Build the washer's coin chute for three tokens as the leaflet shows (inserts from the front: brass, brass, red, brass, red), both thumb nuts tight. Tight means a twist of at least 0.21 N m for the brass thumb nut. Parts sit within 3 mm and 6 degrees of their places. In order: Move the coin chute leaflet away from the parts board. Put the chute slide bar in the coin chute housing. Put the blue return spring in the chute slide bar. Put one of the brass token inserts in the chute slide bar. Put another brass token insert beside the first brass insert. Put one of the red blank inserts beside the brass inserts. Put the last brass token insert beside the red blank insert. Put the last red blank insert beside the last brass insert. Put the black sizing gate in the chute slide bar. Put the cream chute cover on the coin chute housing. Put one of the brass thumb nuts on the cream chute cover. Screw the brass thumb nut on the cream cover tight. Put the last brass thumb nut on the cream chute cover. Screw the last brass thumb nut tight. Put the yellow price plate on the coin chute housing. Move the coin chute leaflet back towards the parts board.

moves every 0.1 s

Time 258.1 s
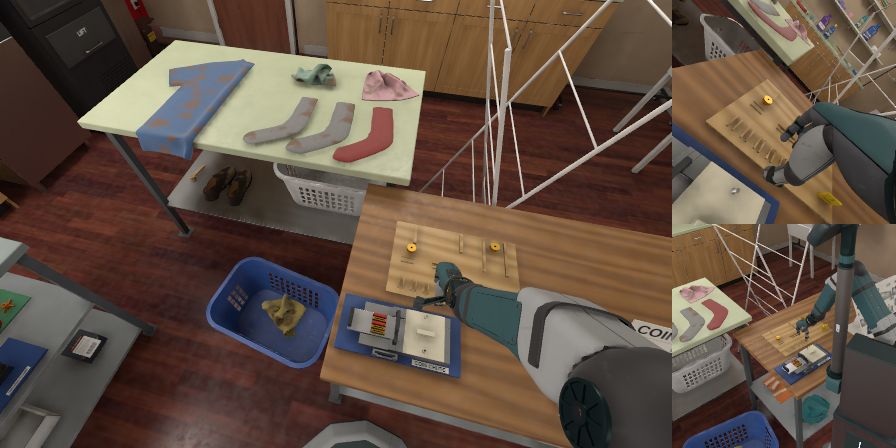C555 R562678329502600500524500597029t515516624i515576625m506544574e545553252 E585555

R520500551500502500500t500502500
R520500551t500499500
R520500551501502500500t500506499i500493499m500500499
R520499551t500501500i500499500m500499500
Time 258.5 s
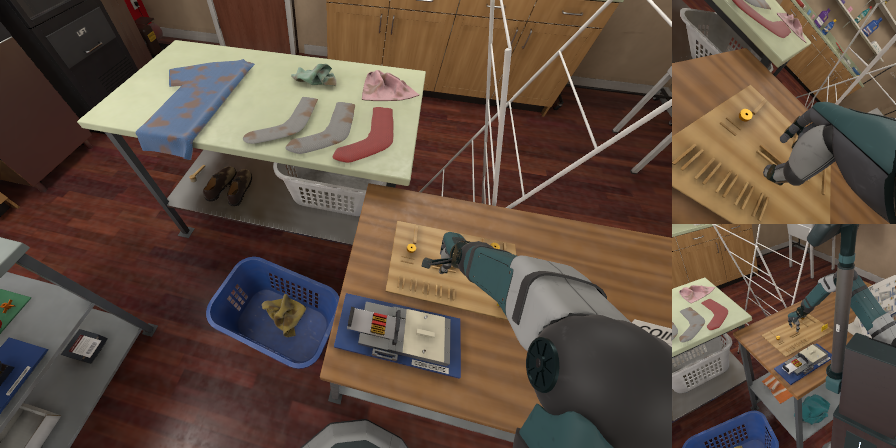C555 R571679350501600499526501597026t515518624i515573625m506544574e549565261 E585555

R520499551501502500500t500506499i500495499m500500499
R520500551t500499500i500503500m500500501
R519500549501501500500
R516500540501501500500
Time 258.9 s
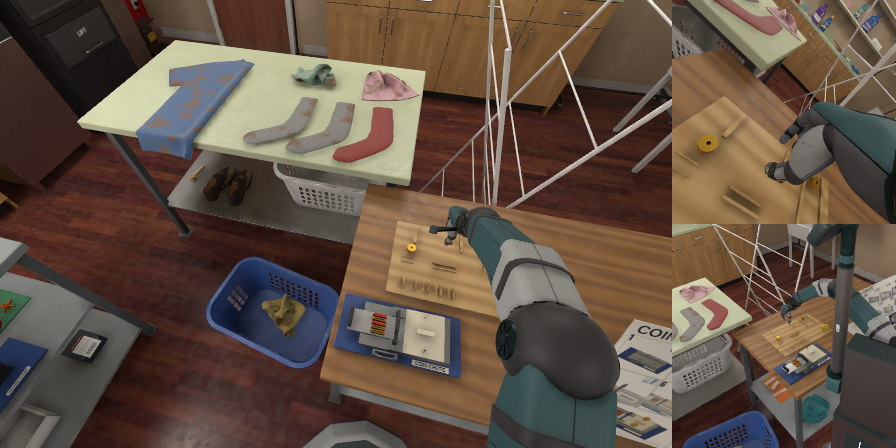C555 R579679371500600499528501596023t515520624i516573625m506543574e552582270 E585555

R511500529
R506500515
hold
R500499500
